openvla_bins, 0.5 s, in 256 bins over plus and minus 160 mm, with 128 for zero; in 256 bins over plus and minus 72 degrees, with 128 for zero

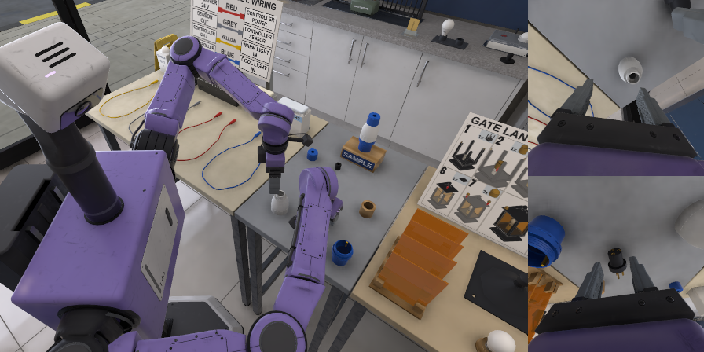R 172 109 874, 25 43 87, -76 -47 45, 48. L 29 8 904, 0 69 73, 1 73 -69, 78. Base. Camera 769, 0 -68 -73

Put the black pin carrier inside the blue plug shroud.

128 144 145 128 128 128 130 128 128 128 128 128 128 211 128 128 128
